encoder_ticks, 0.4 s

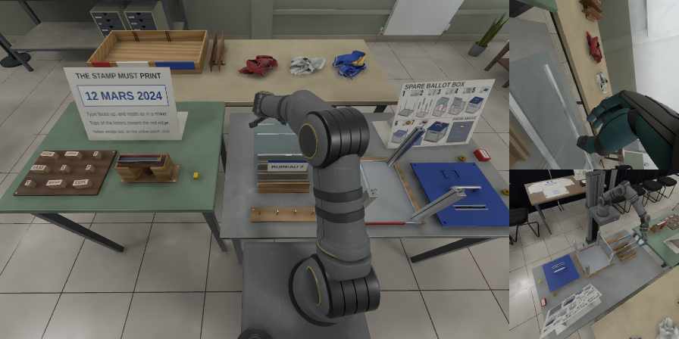R joints -9 39 10 86 -73 42 58, 622 46 256, 6 -51 -86, 100 0 7, 24, tips 13 21 105, 18 58 106, 3 57 106. Torso joints 579. Base. Head 0 56. Camera 11 159 819, 56 0 -83, 0 -100 0
1951,2486,2166,3030,1214,2525,2704,24,13,21,105,18,58,106,3,57,106,579,0,0,2048,2047,2686

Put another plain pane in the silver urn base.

1936,2534,2130,3040,1155,2485,2785,24,13,21,105,18,58,106,3,57,105,579,0,0,2048,2047,2685
